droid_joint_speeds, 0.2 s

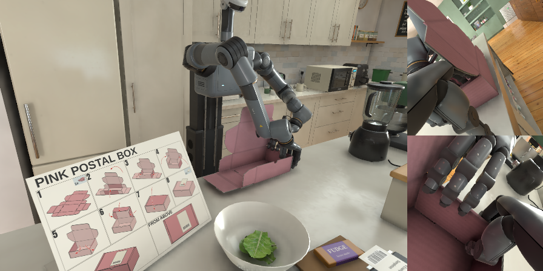R joints 99 29 -137 98 53 14 33, 473 38 941, 0 1 -100, -5 100 1, 5, tips 17 28 122, 24 50 123, 6 49 125, -13 48 122. L joints 0 54 -31 127 86 -49 -53, 381 79 975, 4 -34 -94, -9 94 -34, 96, tips 17 13 122, 29 -107 123, 6 -108 124, -18 -109 120. Torso joints 814. Base. Camera 1090 -870 1448, -76 55 -35, 57 82 2

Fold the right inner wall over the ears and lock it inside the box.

[0.00, 0.00, 0.00, 0.01, 0.00, -0.01, 0.00, 1.00, 0.000, 0.000, 0.000, 0.000, 0.000, 0.000, 0.000, 0.000, 0.000, 0.000, 0.000, 0.000, 0.00, 0.00, 0.00, 0.00, 0.00, 0.00, 0.00, 0.00, 0.000, 0.000, 0.000, 0.000, 0.000, 0.000, 0.000, 0.000, 0.000, 0.000, 0.000, 0.000, 0.000, 0.000, 0.000, 0.00]
